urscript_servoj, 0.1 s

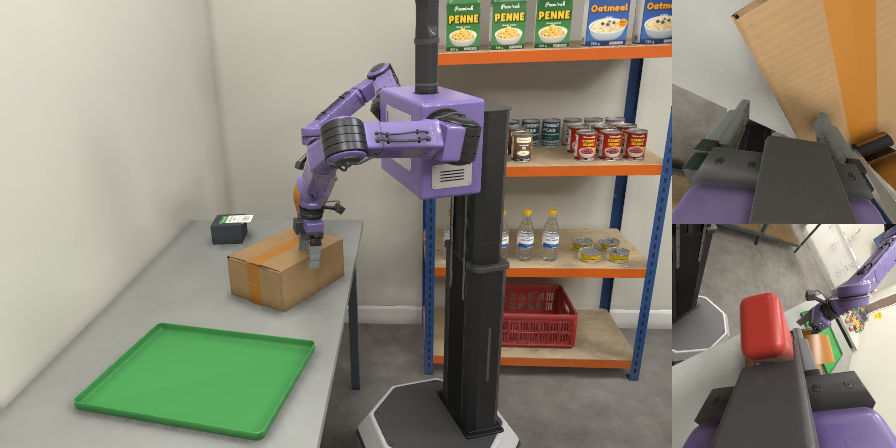R joints 51 114 102 135 -3 -71 -146, 271 -239 291, -6 89 -44, 51 41 76, 26. L joints 100 16 57 110 -82 -60 117, 393 -8 132, 9 -12 -99, 7 -99 13, 94. Torso joints 825. Base. Camera 634 1475 777, -20 -92 -35, -97 23 -4
servoj([0.8818, 1.9821, 1.7879, 2.3591, -0.0572, -1.2410, -2.5493]) # right
rq_move(183) # right
servoj([1.7512, 0.2754, 0.9875, 1.9239, -1.4241, -1.0490, 2.0336]) # left
rq_move(0) # left
set_torso([0.825])
set_base([0.000, 0.000, 0.0000])

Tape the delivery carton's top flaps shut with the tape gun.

servoj([0.8887, 2.1125, 1.6597, 2.3544, -0.0058, -1.3590, -2.7050]) # right
rq_move(255) # right
servoj([1.7473, 0.2595, 0.9831, 1.9103, -1.4165, -1.0591, 2.0357]) # left
